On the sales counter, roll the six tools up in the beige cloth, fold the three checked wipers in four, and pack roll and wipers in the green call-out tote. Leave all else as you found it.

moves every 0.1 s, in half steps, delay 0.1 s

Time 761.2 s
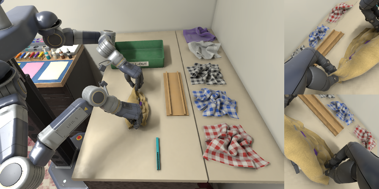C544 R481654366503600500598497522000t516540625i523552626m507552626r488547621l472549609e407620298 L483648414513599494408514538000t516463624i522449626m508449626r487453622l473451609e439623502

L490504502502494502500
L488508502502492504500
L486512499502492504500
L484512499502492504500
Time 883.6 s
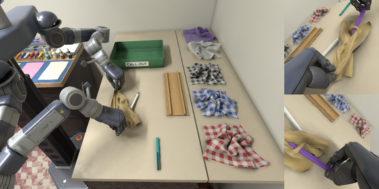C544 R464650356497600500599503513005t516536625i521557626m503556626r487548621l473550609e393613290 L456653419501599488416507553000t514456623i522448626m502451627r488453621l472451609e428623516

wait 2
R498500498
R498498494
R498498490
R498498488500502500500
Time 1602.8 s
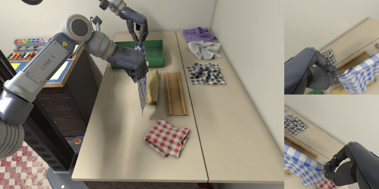C544 R489594369511598514599488501000t515536625i523548625m506553625r490543557l478542552e416574299 L492591424510598485401511510000t515464626i525452625m505451625r490457556l478458551e431549509

R488522498500500504500 L484522503500500504500e496504504
R482522499500500504500 L478522503502500504500
R478522499500500504500e490506498 L474522503502500504500
R476522499500500504500 L474522503500502506500
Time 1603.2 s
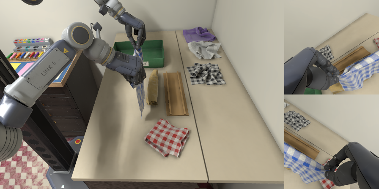C544 R486600368508599514600492501000t515536625i523548625m506553625r490543557l478542552e413577298 L487597425506599486401507510000t515464626i525452625m505451625r490457556l478458551e430552510

R474522499500498506500t501513497m500496499 L474524503500502506500
R472522501500498506500t501512497 L472524503502502506500
R472522501498500506500t501514496i499495498r500500499 L470526503502502506500
R472524501498500508500t501512496i499496498m499496498 L470526501502502508500
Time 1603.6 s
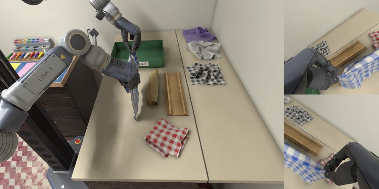C544 R481605369504599514600496502000t515536625i524549625m507553625r490543557l478542552e410579298 L482602425501599486401503512000t515464626i525452625m505451625r490457556l478458551e428554511

R470526501500498510500 L470526501502502510500
R470528501500496510500i498496498 L470528501502502512500e498504502
R470528501500496510500 L470530503502502512500e496504504
R470528501500498512500 L470528503502502510500e496508502
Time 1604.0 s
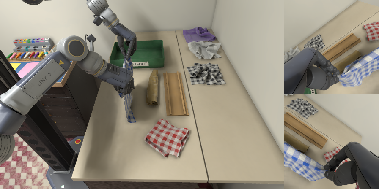C544 R474611369497599514600503504000t515536625i524548625m506553625r490543556l478542551e407582298 L476609426493599487401495513000t515464626i525452625m505451625r490457556l478458551e427556511

R470528501500498512500t501515496i499495498m500495498e490504498 L468528503502504510500e496510502
R470528501500496510500t501516495i498494498m500494497e490502498 L468530503502504510500e496510502
R470528501500496510500t501518494i498493497 L468530503502502512500
R470528501500498512500t501520493m499493496l500500499 L468528501502502512500
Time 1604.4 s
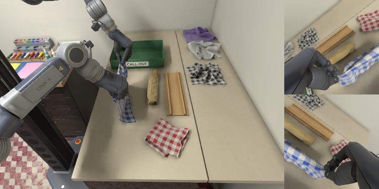C544 R468618369488598513599511506000t515536625i524549625m507552625r490543556l478542551e404583297 L469616426485598488402487515000t515464626i525452625m505452625r490457556l478458551e426558512

R470528501500498512500t502521493i497491496m499492496 L470528501502504510500
R470530501500496512500t502521492 L470530501502504510500
R468530501500496512500 L468530503502504512500
R468528501500498510500 L468528503502502512500
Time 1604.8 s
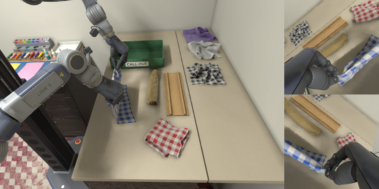C544 R460625369477597513597522508000t515538625i524550626m507553625r490543556l478542551e401586297 L461623426475596490404477517000t515464626i525452625m505452625r490457556l478458551e424562512

R470528503500498510500i497489496 L468530503502502510500
R470528501498498512500 L468530503502504510500e498506498
R470528501498496512500 L468528501502504510500e500504498
R470530501500496510500 L470528501502502510500
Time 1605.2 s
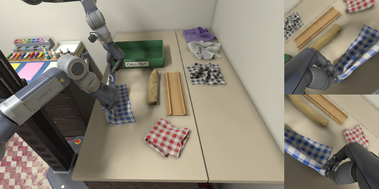C544 R453632370469594511595530510000t515537625i525549625m507553625r490543556l478542551e398588298 L454630427467594492407469519000t515464626i525452625m505452625r490457556l478458551e424564512

R470530501500498510500e490502498 L468530501502502510500
R468528501500498510500 L468528503502504510500
R468528503500496510500 L468528503502504510500
R468528503500496510500 L468530501504502510500
